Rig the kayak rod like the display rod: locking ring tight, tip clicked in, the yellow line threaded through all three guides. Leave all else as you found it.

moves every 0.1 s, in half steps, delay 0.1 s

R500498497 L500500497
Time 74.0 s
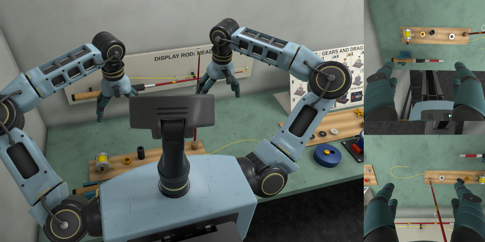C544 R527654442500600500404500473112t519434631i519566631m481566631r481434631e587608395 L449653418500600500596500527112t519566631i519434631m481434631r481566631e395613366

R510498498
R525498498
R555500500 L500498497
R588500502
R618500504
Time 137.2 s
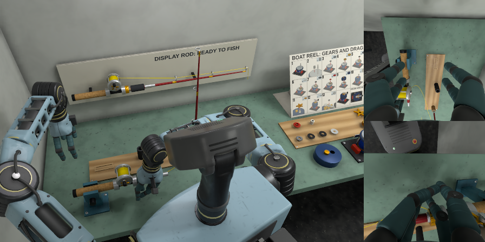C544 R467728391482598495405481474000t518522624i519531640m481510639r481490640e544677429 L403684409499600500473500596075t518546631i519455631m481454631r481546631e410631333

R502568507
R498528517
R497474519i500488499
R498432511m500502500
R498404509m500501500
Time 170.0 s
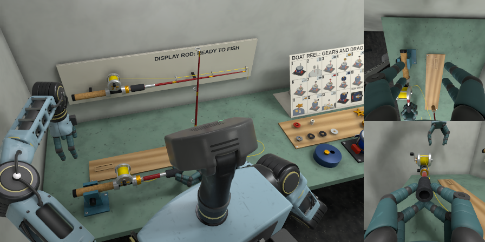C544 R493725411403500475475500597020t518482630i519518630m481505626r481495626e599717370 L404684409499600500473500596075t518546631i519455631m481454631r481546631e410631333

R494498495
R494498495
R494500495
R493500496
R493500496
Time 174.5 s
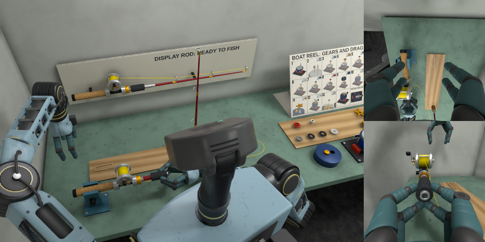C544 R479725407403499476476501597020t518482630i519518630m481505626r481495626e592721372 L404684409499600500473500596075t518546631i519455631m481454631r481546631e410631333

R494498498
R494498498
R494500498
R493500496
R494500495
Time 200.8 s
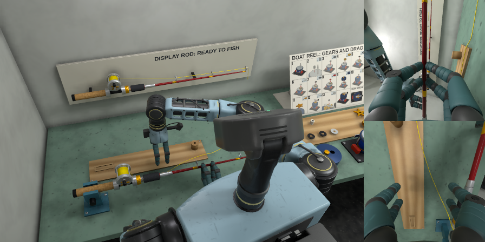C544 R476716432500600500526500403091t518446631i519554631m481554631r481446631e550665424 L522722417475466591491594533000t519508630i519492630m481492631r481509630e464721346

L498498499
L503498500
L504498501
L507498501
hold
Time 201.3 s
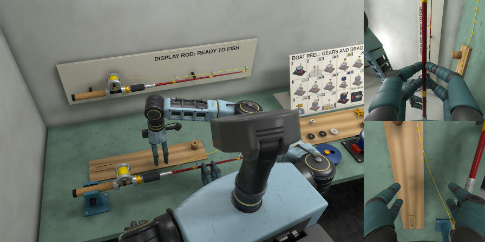C544 R474717431500600500526500404091t518446631i519554631m481554631r481446631e551666424 L522722417474466590491594533000t519508629i519492630m481492631r481509630e466721346

hold
hold
L504498501t500475484i500536472m500538470r500464473
L503498500t500491496i500514493m500515493r500486493
L503498500t500501500i500499500m500499500r500501500
Lt500503500i500497500m500497500r500503500
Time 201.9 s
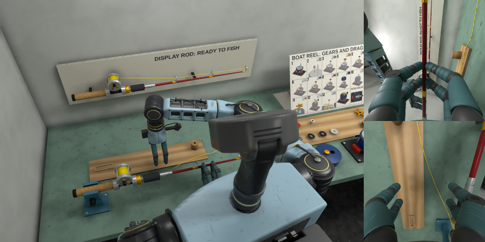C544 R474717431500600500526500404091t518446631i519554631m481554631r481446631e551666424 L522722417474466590491594533003t518509630i519490631m481490631r481510630e466721346

Lt500505500i500495500m500495500r500505500
R503500497 Lt500518500i500482499m500481499r500518500
R505508497 Lt500521500i500482500r500521500
R507520495 Lt500514500i500487500m500486499r500514500
R511540494 Lt500504501m500494500r500505501
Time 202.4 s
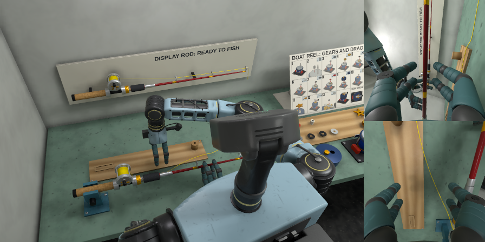C544 R475718431500600500526500403091t518446631i519554631m481554631r481446631e551666424 L522722418474466590491594533040t518530630i519474631m481473631r481529631e466721346

R515558489 Lm500499500
R517570486
R519578484 L501500498500502500500r500499500
R511576481 L510500498500506500500
R503570481 L521500497500512500500
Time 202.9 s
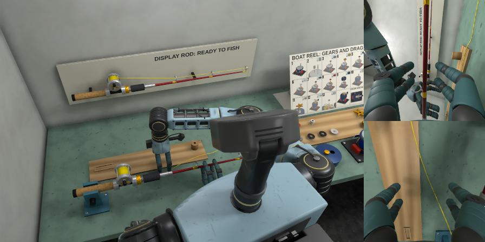C544 R478732429500600500526500403091t518446631i519554631m481554631r481446631e554673425 L523722418475466591492594533040t518528631i519473631m481472631r481528631e466721346

R489558480 L539498497500520500500
R473542479 L555498497500530500500
R460526479 L571498498500540500500
R450512481 L579500494500546500500
R446504483 L583500493500548500500e496484526
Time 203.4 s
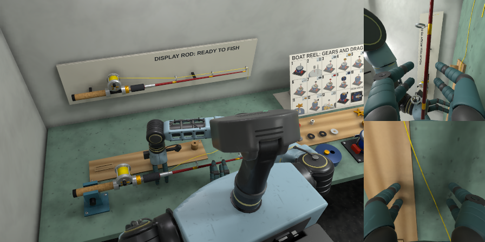C544 R472740425500600500526500404091t518446631i519554631m481554631r481446631e548677420 L534722418494466594499594534040t518528631i519473631m481472631r481528631e466720348

R446500483 L583500490500548500500
R446498483 L580500487500546500500
R451498484 L576500486500544500500
R459498486 L560498489502536501500
R469498489 L543498490502526501500
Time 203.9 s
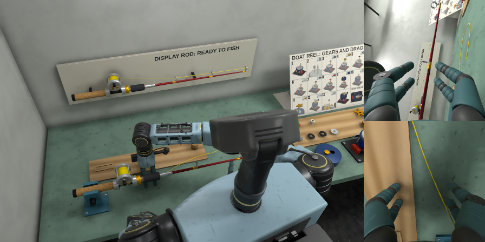C544 R462740422501600500526499403091t518446631i519554631m481554631r481446631e537676411 L550722416523466591510594533040t518528631i519473631m481472631r481528631e467717352

L526498494
L514500496499508502500
hold
L501500498
L500500500500500500500
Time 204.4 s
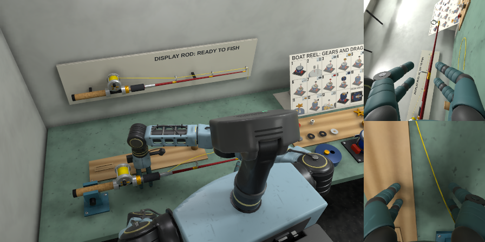C544 R459740422500600500526500404091t518446631i519554631m481554631r481446631e534676409 L554722415529466589511594532040t518528631i519472631m481472631r481528631e467716353

hold
L501498498
Rt500517500i500485501m500485501r500514501
Rt500527499i500478501m500478501r500522501
Rt500524500i500478501m500478501r500522501
Ri500483499m500481500r500520499
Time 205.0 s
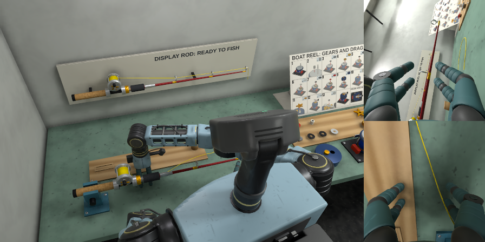C544 R459740422500600500526500404059t518465631i519540632m481540632r481459632e534676409 L554722415529466589511594532040t518528631i519472631m481472631r481528631e467716353

Rt500505500i500490499m500484500r500518499
Rm500485499r500516499
Rm500485499r500515499
Rm500485498r500514498
Rm500486498r500514498
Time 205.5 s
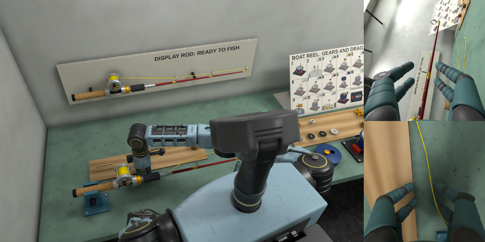C544 R459740422500600500526500403038t518473631i519528631m481518631r481483631e534676409 L554722415529466589511594532040t518528631i519472631m481472631r481528631e467716353

Rm500489498r500511498
hold
Rr500503499
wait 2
R510498501 L500486500
R522494506 L500468503
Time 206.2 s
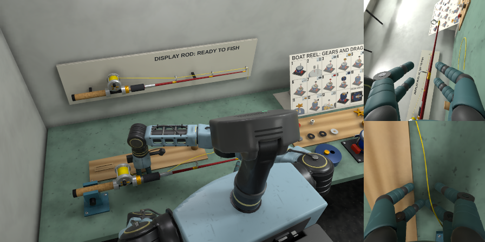C544 R459740422500600500526500404038t518473631i519527631m481507630r481493630e535676409 L554722415529466589511594532040t518528631i519473631m481472631r481528631e467716354

R541490514e544496544 L499442504500500503500e481484516
R560486523 L498424509501498508500e475478520
R574480527 L494424516500498518500
R580472530 L490434521498496527500
R579452531 L488450524497494537500
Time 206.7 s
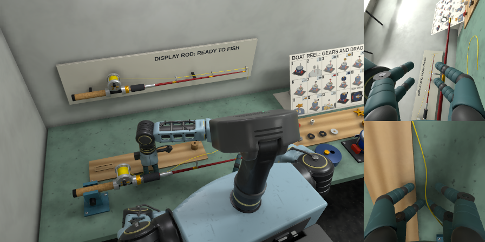C544 R469738426500600500526500403038t518473631i519527631m481507630r481493630e547675420 L553710417530468590505595532040t518528631i519472631m481472631r481528631e462712357

R576432534 L486460525497494543500
R574408537 L485468527496494547500
R570388542 L484470528496494547500e471462528
R567378542 L484472528496494547500e474458530
R567372542 L484472528496494547500e478454531
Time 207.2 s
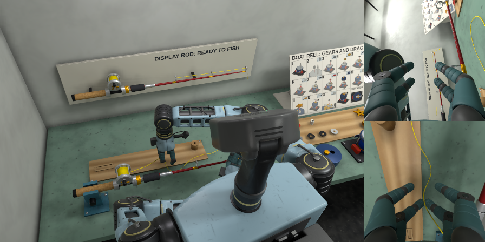C544 R484722433499600500526501403038t518473631i519527631m481507630r481493630e562668429 L550703423534481592475593528040t518528631i519472631m481472631r481528631e455706362

R565370541498498499500 L485472527496494547500e481454531
R564368539498494499500e546438514 L483472525496492547500e482452530
R562368538498492499500e540434508 L479472524496492550500
R564368537500490497500e540418503 L473474522495494549500
R564366537500490497500e541406496 L466474518495494549500
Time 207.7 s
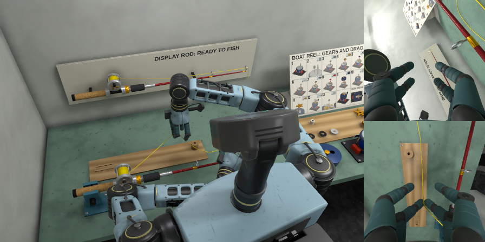C544 R497696442499600500529500404038t518473631i519527631m481507630r481493630e572656432 L546698429534496594444579524040t518528631i519472631m481472631r481528631e452696368

R562366535501490498500e539402489 L457476516496494547500
R561366534500490500500e535398480 L454476513496494547500
R561368534500490500500e532398472 L451476513496492547500
R562368535500490500500e525406468 L451476513496492547500
R562368535500490500500e516412463 L451476513495492549500
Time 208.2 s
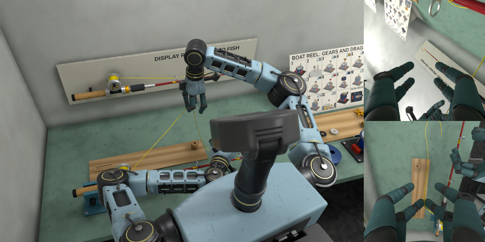C544 R510669450500600500536500407038t518473631i519527631m481507630r481493630e580635428 L537693433529509595420557519040t518528631i519472631m481472631r481528631e445683371

R561372534500490500500e506418460 L451478513495492549500
R556380530501492498500e493432462 L451476513495492549500
R546402524501494498500e486452470 L451476513496492547500
R531430516501494498500 L451476513496492547500
R518460507 L455478512495494546500
